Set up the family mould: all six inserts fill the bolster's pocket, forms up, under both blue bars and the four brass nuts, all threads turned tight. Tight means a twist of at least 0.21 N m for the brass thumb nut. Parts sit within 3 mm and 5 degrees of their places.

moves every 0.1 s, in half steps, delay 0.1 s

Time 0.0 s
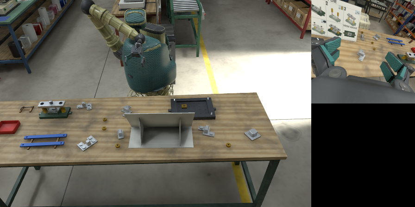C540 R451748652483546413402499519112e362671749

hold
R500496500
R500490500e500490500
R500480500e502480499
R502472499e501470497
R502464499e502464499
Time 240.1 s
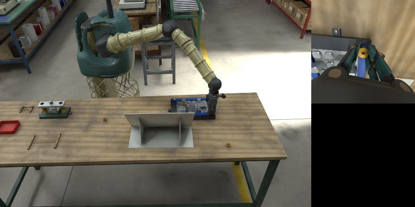C540 R587807585500600500481500402025e518685660

hold
R498498501500502500510
R498498501500502500509
hold
hold
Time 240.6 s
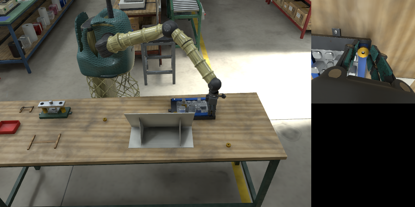C540 R587806585500600500479500402034e518685660

hold
hold
R500472500
R497444502500494500500
R482426512497464495500
R464424521493430490516
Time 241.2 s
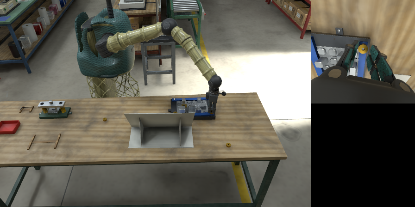C540 R586797585501600499490499401034e515676661

R451436527491414489500
R446454530487410492500
R447470529486410493500
R451476527484410494500
R451478527480410494500
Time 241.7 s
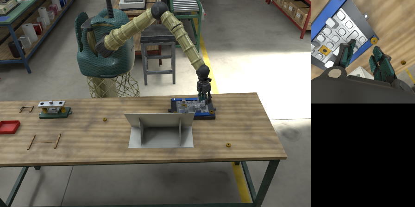C540 R573786592513599494560487421050e502653660

R451480527478410495500
R453482526476412496500
R454484525476412499500
R454486525474412500500
R454486525471414500500
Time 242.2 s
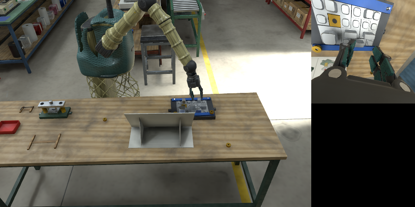C540 R561781599524596487597475495050e483635650

R454486528467414500500
R454486528465416501500
R451488527464418504500
R451490527463418505500
R447490529460418504500
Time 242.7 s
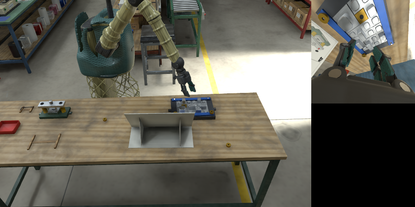C540 R546778607537591481562491578050e467623646

R443488530458420506500
R438486533457422507500
R436486537457426507500
R441490534464442507500
R453492526473458506500e513494587
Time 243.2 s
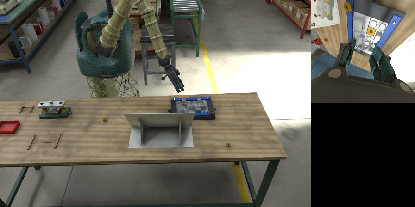C540 R531775615547585477502525597050e465617659

R474496515485478503500
hold
hold
hold
hold
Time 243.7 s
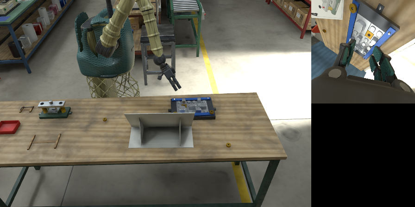C540 R527774617549584475488534593050e467617672

hold
B500500497
B500500490
R497500499 B500500479
B500500467
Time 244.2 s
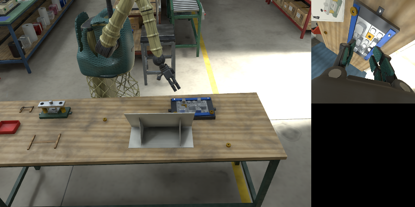C540 R524774614548584474490534593050e466617671

R496498498 B500500456
B500500446
B500500438
R497500499 B500500432
B500500426
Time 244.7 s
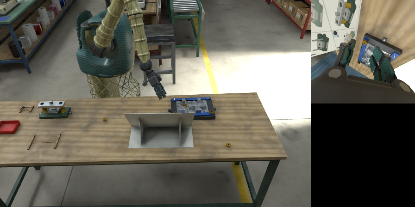C540 R493774589541584465511534593050e447617656

B500500422
B500500420
B500500421
B500500423
B500500427
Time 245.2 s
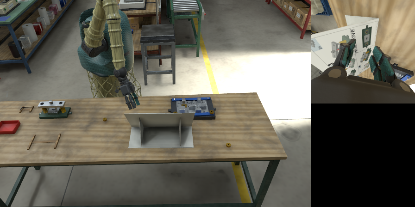C540 R444774566529584454537534586050e420617644

B500500432
B500500439
B500500448
R503500501 B500500457
B500500468
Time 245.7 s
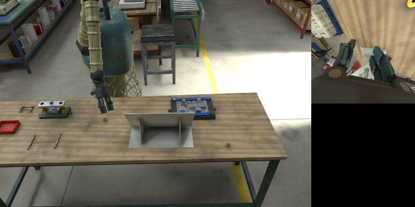C540 R408774560520584449554534577050e401616640

R504500500 B500500480
R506498501 B500500491
hold
hold
hold
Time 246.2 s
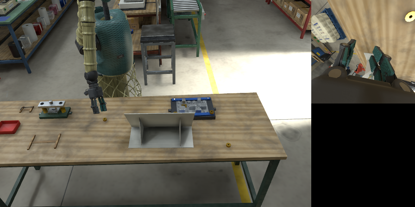C540 R399774559517584448558534574050e395617640

R500500500
hold
hold
R502508525508502502500
R503522553517502504500
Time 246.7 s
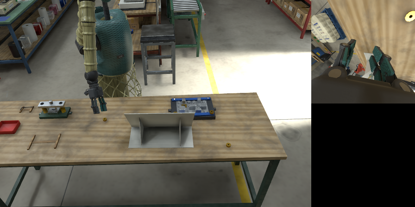C540 R399774560517584449558534574050e395617640

R501548575530506507500
R504574583545508511500
R503600567555510515500
R501610545557510515500
R498596523545508514500
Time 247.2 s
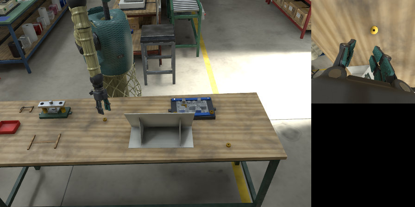C540 R400792578505598481561511578050e382620628

R498568511530504509500
R503534508514502503500
R502510506
hold
R499500498500500500500
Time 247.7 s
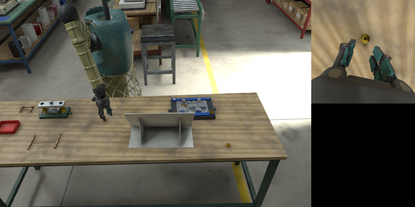C540 R400805581500600500563500577050e372633609

R500500500500496500500
R498502504500476500500
R493504507500452500500
R489508509500432500500
R489508509500420500500
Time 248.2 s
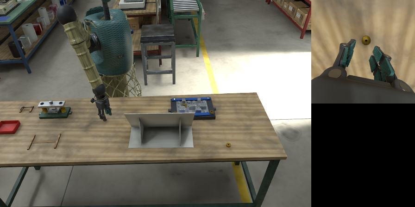C540 R399806581500600500542500591050e369634607

R491508508500414500500
R491508508500412500500
R491508508500412500500
R493508507500414500500e446522480
R494510506498414501500e445526478
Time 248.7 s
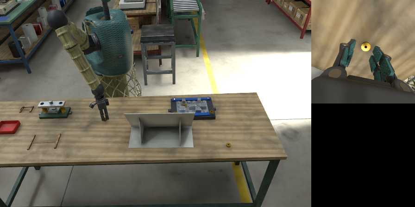C540 R396808583500600501463499593050e357638602

R494512506500414500500e444528477
R496512505500414500500e445530478
R495514503499416498500
R497516502499424498500
R498520501500436500500
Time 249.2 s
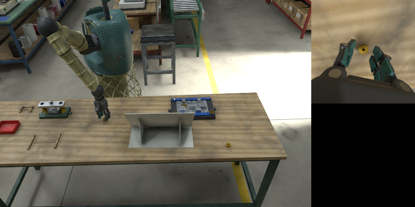C540 R395812585500600500408500538050e342646597

R501524502500462500500
R501526502500488500460
R501516502500500500460
R501504502500502500460
R500498500500500500466
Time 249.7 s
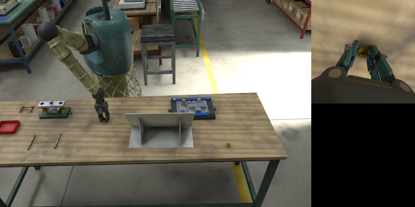C540 R395817585500600500401500516025e342651593

hold
hold
hold
hold
R501476502e480490510
R500452500497498499500e464472526
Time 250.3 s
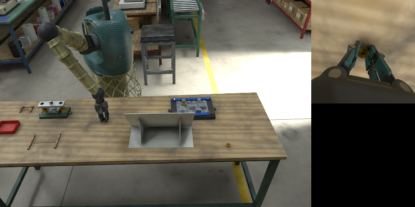C540 R395817585500600500401500516025e342651593

R494426494484482498500e474438552
R489412486472464497500e492416572
R485420476465456501500e496422572
R479440471463456502500e465458549
R471454462461454506500e429490530
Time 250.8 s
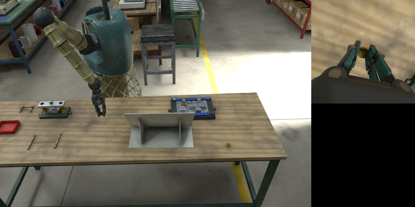C540 R392799581503599483400502494025e336635607

R460456450456450509500e405506523
R459458443453450512500e396518520
R464464452462462511500e404524514
R474476464475478509500e437518510
R485490481489490505500e472510504
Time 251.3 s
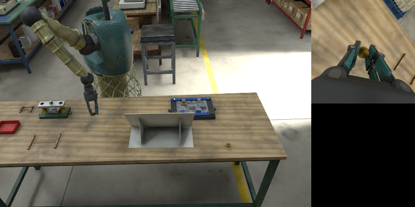C540 R383787569510587451412485455025e313636614

Re491504501
hold
hold
hold
B500500506
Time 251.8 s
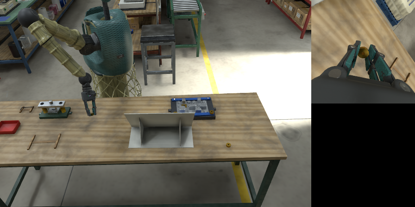C540 R381786567511584447414481452025e309638614

B500500515
B500500525
R504498500 B500500534
R504498500 B500500543
B500500550
